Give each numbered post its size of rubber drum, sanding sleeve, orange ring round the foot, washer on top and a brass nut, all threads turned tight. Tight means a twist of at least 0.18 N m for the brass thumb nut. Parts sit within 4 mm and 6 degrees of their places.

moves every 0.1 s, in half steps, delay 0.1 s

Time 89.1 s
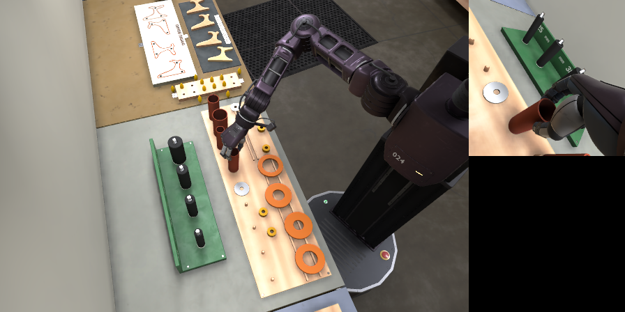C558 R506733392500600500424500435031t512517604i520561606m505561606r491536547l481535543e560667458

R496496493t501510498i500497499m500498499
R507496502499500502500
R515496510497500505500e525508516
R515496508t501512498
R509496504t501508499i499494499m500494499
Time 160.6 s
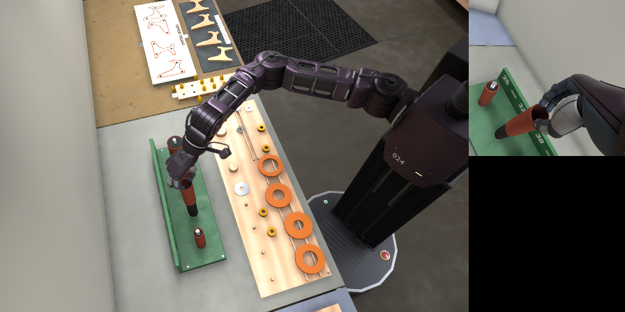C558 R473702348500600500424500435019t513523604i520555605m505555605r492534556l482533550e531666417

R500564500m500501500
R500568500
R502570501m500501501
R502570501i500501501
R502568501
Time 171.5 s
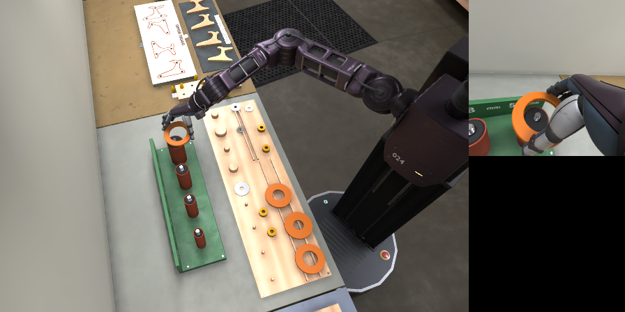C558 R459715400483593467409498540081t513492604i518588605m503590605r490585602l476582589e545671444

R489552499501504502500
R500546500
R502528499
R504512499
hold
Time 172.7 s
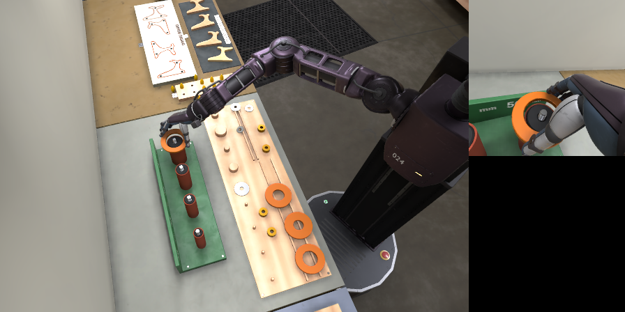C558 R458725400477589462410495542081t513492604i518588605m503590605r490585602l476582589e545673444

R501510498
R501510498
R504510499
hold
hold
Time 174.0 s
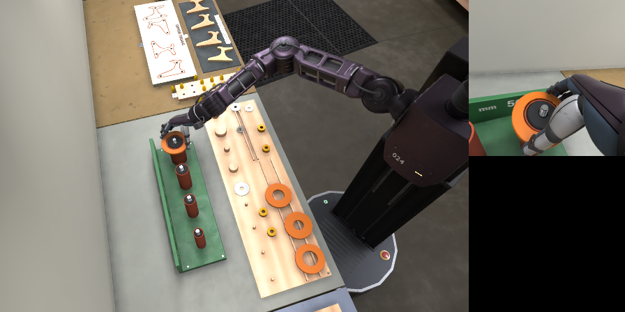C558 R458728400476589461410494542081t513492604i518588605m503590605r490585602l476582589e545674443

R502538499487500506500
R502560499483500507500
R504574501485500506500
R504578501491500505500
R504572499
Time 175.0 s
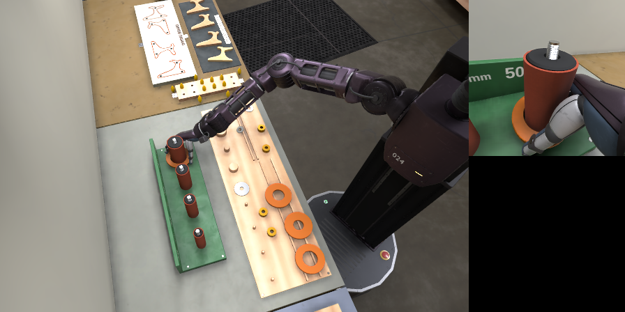C558 R458751400471583451410494543081t513492604i518587605m503590605r490585602l476582589e545687439

Rt500507502m500497500r499498500
Rt500502501i500499500m500499500r500499500
Rt500499500i500501500m500501500r500501500l500501500
Rt500498499i500504498m500503498r500503500l500503499
Rt500496499i500507497m500506497r500504500l500504498
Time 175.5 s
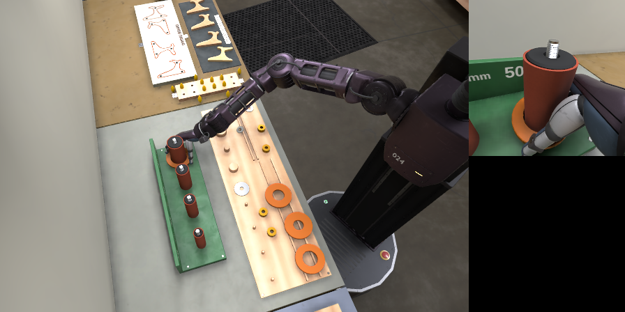C558 R458751400471583452410494543081t513490604i518586605m503591605r490586602l476582589e545687439

Rt500493497i500508496m500506496r500509498l501506496
Rm500502500r500507498
Rt500497499i500504498m500499501l500504497
hold
hold
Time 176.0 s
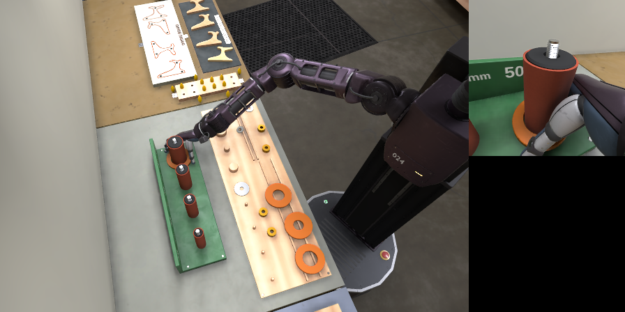C558 R458751400471583452410494543081t513484601i518591604m503595603r490594600l477587586e545687439

Rt500501500i500503498l499504498
hold
hold
Rl500503498
Rl500503498
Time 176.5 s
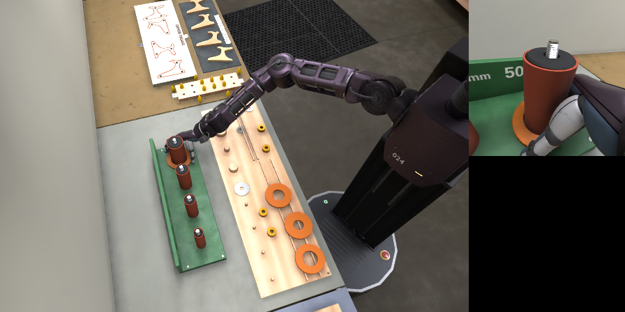C558 R458751400471583452410494543081t513486601i517590604m503594603r490595600l476590584e545687439

hold
hold
hold
R505478503
R507454510t500498498i500507496m500502498r500502498l500501499
R514426527i500507496
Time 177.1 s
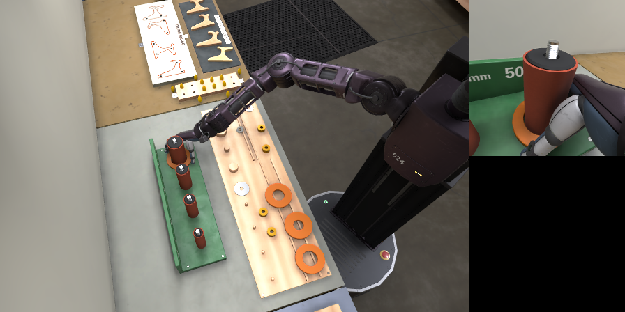C558 R458748401471583452410494543081t513486601i517590604m503594603r490595600l476592583e546683441

R520408540i500506497m500502499l500502499
R524402545500496500500r500501500l499503498
R529410535502492499500t500499500
R547436503502484499500l500500499
R568462468504478501500
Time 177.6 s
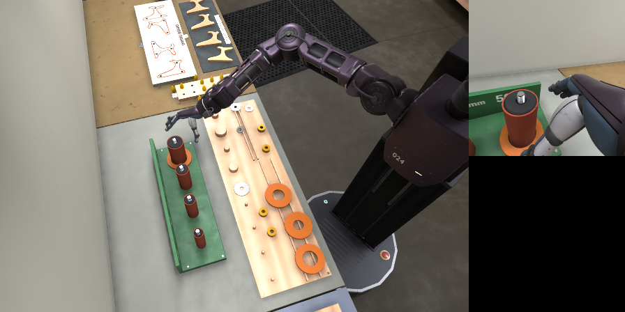C558 R463727410473583451409493540081t513483600i517593602m503597602r490597599l476594581e552662451

R580486439506472500500e522466517
R584500425506468500500l500501500e514488511
R585512419506466500500
R582516418506466500500
R584518415504466501500
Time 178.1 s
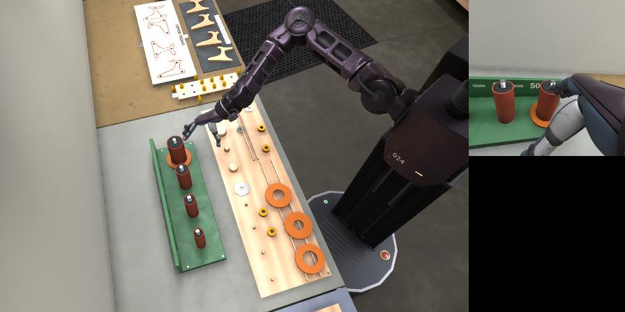C558 R484725394485586450401491515081t513483600i517593602m503596602r490597599l476594581e555657453

R582518416504468501500
R582520416506468500500
R580520416506468500500
R580518416506466500500
R582518416506466500500
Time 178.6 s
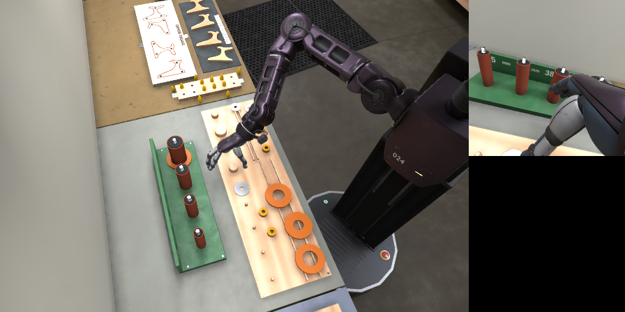C558 R505730372498588453401490486081t513483600i517593602m503596602r490597599l476594581e552664451

R582518416506468500500
R582518416506468500500
R580518416506468500500
R581518414504468501500
R581518414504468501500
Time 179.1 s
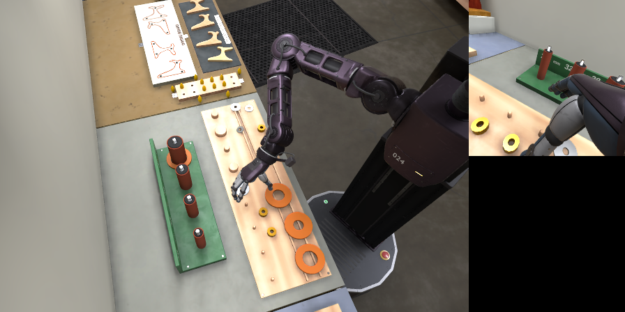C558 R526735351511591459410492458081t513483600i517593602m503596602r490597599l476594581e546680442

R582518416506468500500
R580518416506468500500
R580518416506468500500e481562422
R582520416506468500500e483556413
R580520418506468500500e488552410
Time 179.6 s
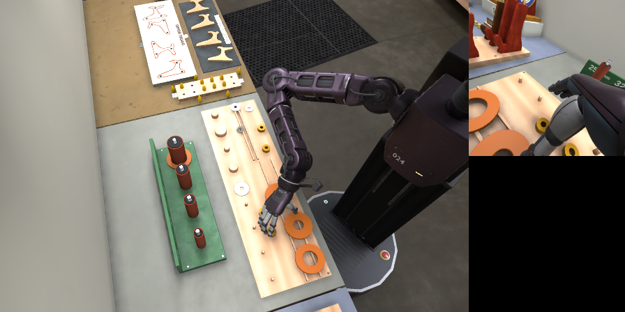C558 R546740330521593469425494434081t513483600i517593602m503596602r490597599l476594581e540697423

R576520424504470501500e496546414
R568520432504474501500
R550518450502482501500
R532516468
R514508485500498500500
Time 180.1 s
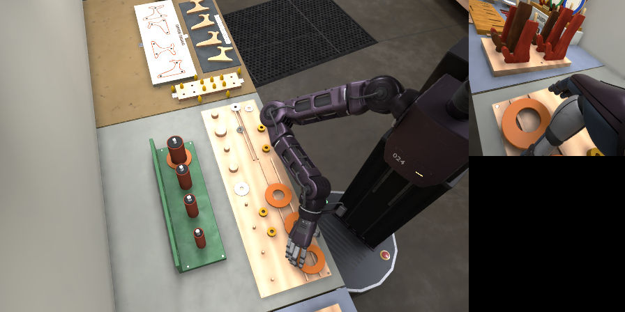C558 R563745313526594477442497419081t513483600i517593602m503596602r490597599l476594581e541707405

hold
R502500499
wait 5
R502500499
hold
hold
R504512499
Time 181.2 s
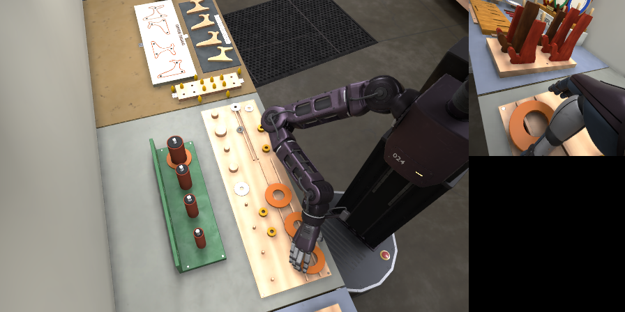C558 R564746312526594477442497419081t513483600i517593602m503596602r490597599l476594581e541708405

R504526499
R504532499
R502532499
R502528499
R500522500
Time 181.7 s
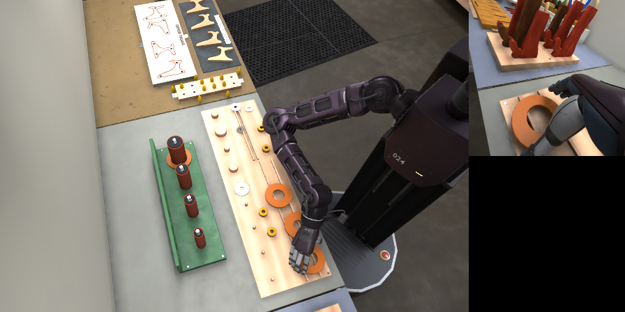C558 R564753312526594477442497419081t513483600i517593602m503596602r490597599l476594581e543711405

R502512499
hold
hold
Rt500504503i500492503m500494504r500493503l500492506
Rt500512505i500491503m500487504r500487503
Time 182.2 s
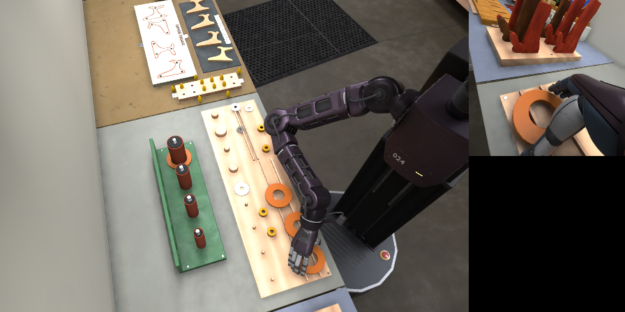C558 R564755312526594477442497419081t513483600i517592603m503596603r490596599l476593583e544711405

Rt500512504r500488503
Rt500503501i500499500m500494500
Rm500501500r500496500l501496502
Rt500507502i500498501m501500500
Rt500510503
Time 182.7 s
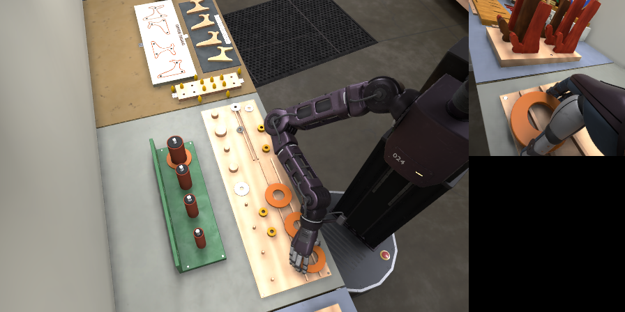C558 R564755312526594477442497419081t513487602i517585605m503587605r490582602l477584588e544711405

Rm500498500
Ri500496501r500498501
Rt500507502
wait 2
R495484504500502500500
R484466511500506500500
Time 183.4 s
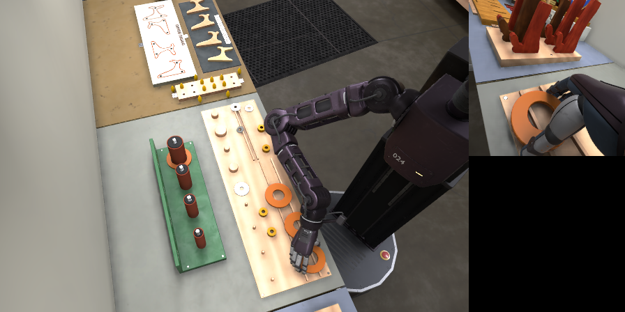C558 R564754312526594477441497419081t513488603i518586605m503587605r490582602l477583588e543711406

R458458527500518500500r500499500
R433458542500530500500e482460547
R418462553500536500500
R414462556501538502500
R414464556502540499500
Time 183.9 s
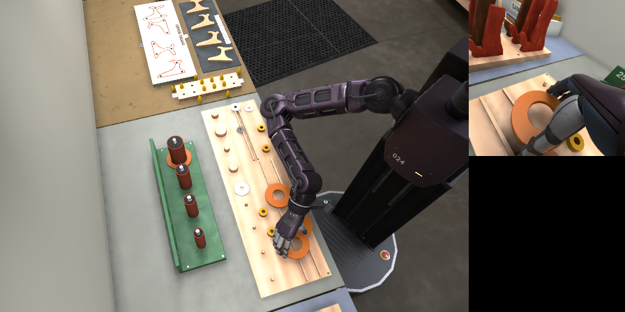C558 R546744323520594472423497436081t513488603i518586605m503587605r490582602l477583588e540701417

R416464554502540499500
R414466554501538502500
R414466554501538502500
R414466556500540500500
R414464554500540500500e499454532
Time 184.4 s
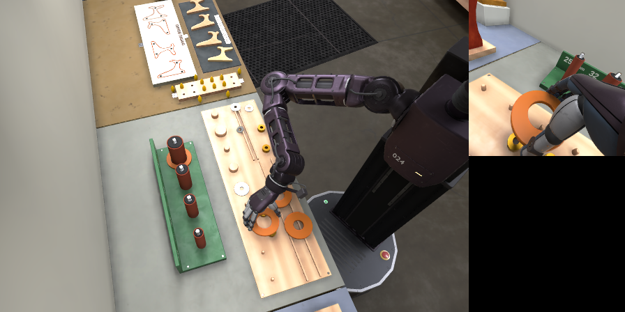C558 R524735338509594467406497467081t513488603i518586605m503587605r490582602l477583588e540691428

R416464554501540502500
R416464554502538501500
R414464554502540501500
R416464554501540502500
R416466554500540500500
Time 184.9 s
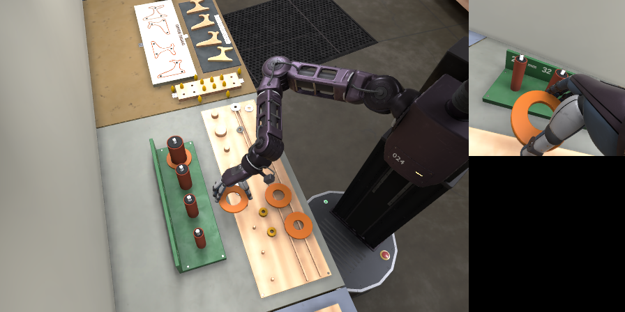C558 R501726352497594466400497501081t513488603i518586605m503587605r490582602l477583588e540683433

R414464554500538500500t498507502
R414466554501538502500
R414468554501540502500
R412474555501540502500
R413484552502538501500t501507502i499495501
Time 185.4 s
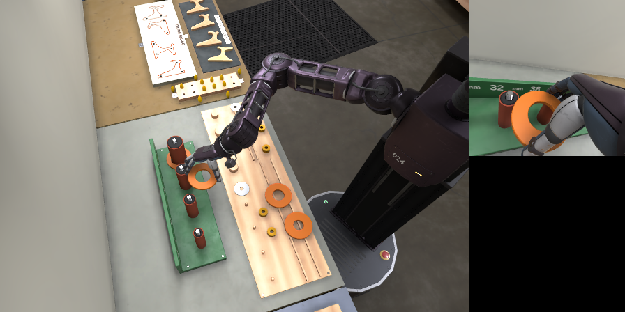C558 R478718367486594469407497535081t512488603i518586605m503587605r490582602l477583588e539681432

R426506545502532501500
R444526535501522502500
R470536519501512502500e497508490
R492534507
R502520499
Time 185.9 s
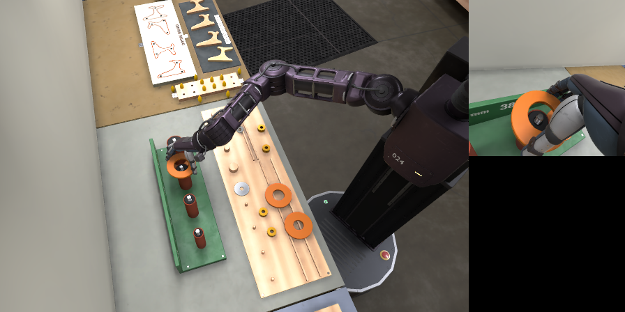C558 R465723375480594473414497551081t512488603i517586605m503587605r490582602l477583588e537683428

hold
hold
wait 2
R501498498
R501500498503500495500
R499502496506500492500
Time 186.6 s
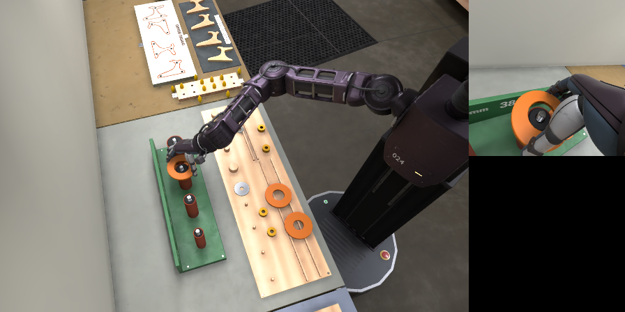C558 R465725375481595474414497551081t512488603i517586605m503587605r490582602l477583588e537684427

R499506498
R502508499
R504510499
R504510499500500500500
R502510499
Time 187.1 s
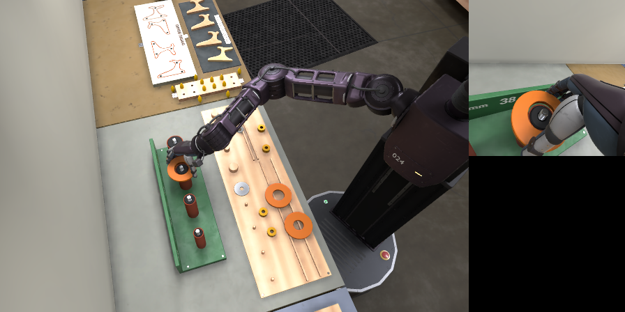C558 R465727375484596475414498551081t512488603i517586605m503587605r490582602l477583588e537685426

R502506499
hold
hold
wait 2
R502516501491500505500
R503536503481500512500
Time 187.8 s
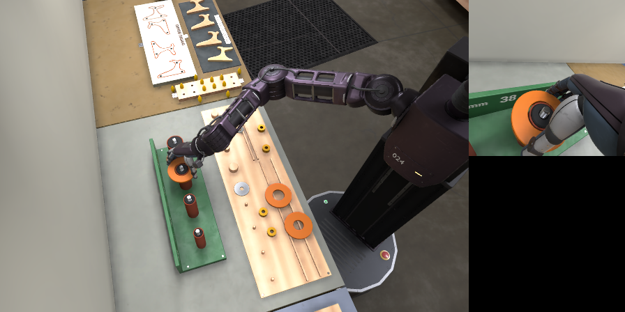C558 R465728374483595475414498551081t512488603i517586605m503587605r490582602l477583588e537685426

R505552503475500514500
R505558503477500513500
R502568501484500509500
R502572499
R502560499
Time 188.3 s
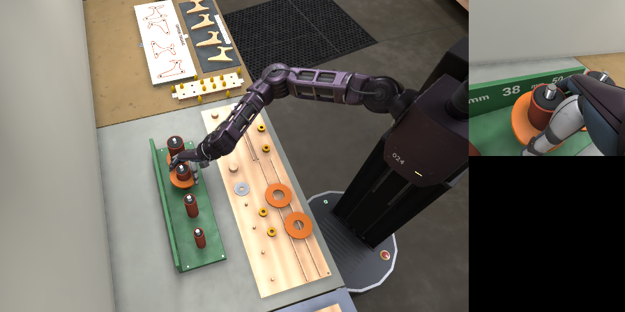C558 R465743375475588459414499551081t513488603i517586605m503587605r490582602l477583588e541691430

R504540499
R502520499
hold
hold
Rt500505501i500496501r500499500
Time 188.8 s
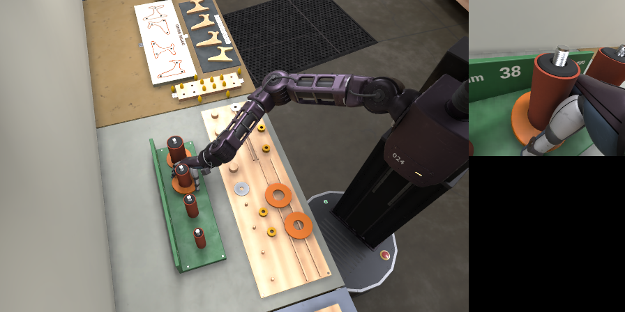C558 R465751375474588459414499551081t513488603i517586605m503587605r490582602l477583588e541694428

Rt500502500i500499500m500499500
Rt500499500i500501500m500501500r500501500l500501499
Rt500497498i500503499m500504500r500504500l500503498
Rt500495497i500505499m500506499r500506500l500506497
Ri500507497m500507498r500511497
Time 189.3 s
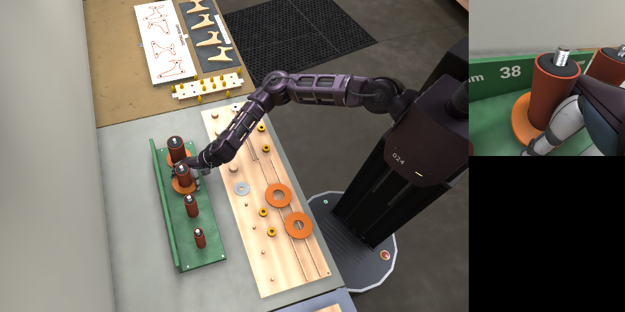C558 R465751375475588459414499551081t513486602i517588604m503589605r490584602l477584587e541694428

Rt500499500i500505498m500504498r500512496l500505497
Rt500501501r500508498
Rt500502501r500502500l499503498
Rl499502499
hold
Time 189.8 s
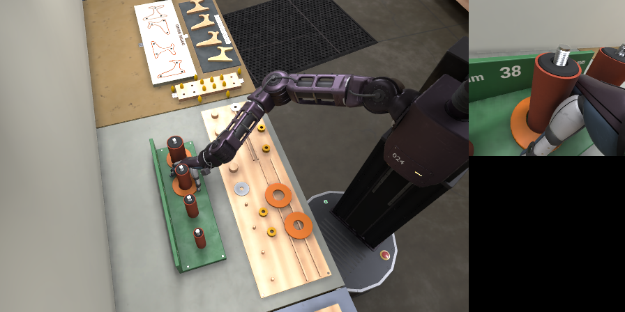C558 R465751375475588459414499551081t513485601i517593603m503594603r490596600l477590585e541694428

Rl500502499
hold
hold
R512486505l500502499
R526474511t500498499i501502498m500502499r500501499l500503498
R552472522502496501500
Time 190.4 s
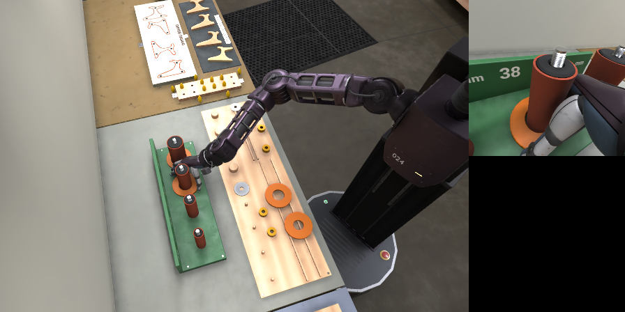C558 R467749376475588459414499551081t513485601i517593603m503594603r490595600l476592583e542692431

R575478528502490501500i500503498
R583486520502478501500i500503498
R578492504504466501500i500503498
R571496494506460500500i500503498
R570496490506460500500i500503498
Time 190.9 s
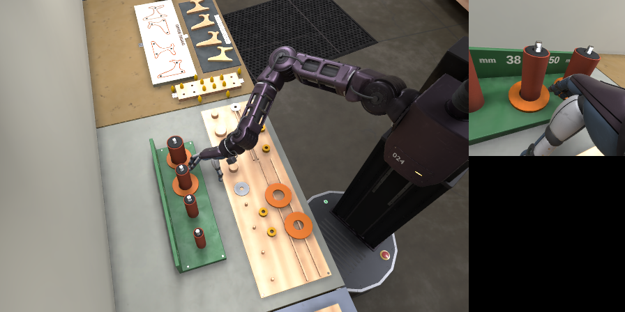C558 R485745379482589458405496532081t513483600i517592603m503596602r490596599l476594582e547681444

R569496488506460500500i500503498
R569496486506460500500i500503498
R568498484506460500500i500503498
R568498482506460500500i500503498
R568498482504460501500i500503498
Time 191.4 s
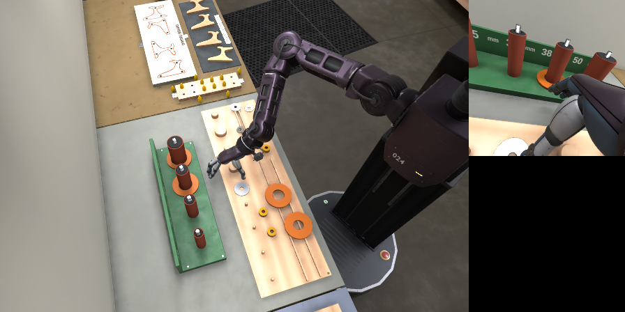C558 R503745375496591459400494497081t513483600i517592603m503596602r490596599l476594582e549672448

R568498482504460501500i500503498
R567498480506460500500i501503498
R567498480506460500500i501504498
R567498480506460500500
R567500480506462500500
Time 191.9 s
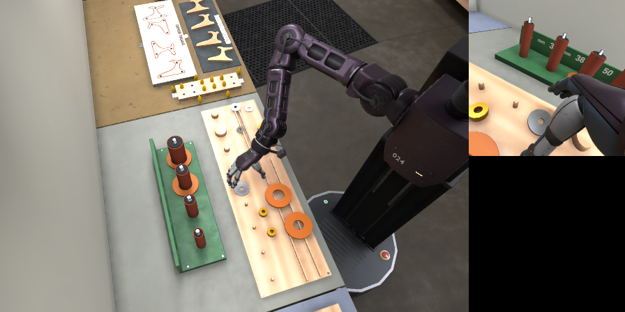C558 R521744371509593465408494462081t513483600i518592603m503596602r490596599l477594582e550667450

R567500480506462500500
R567500480504460501500
R569502478504460501500
R567504478506462500500
R556506484504472499500
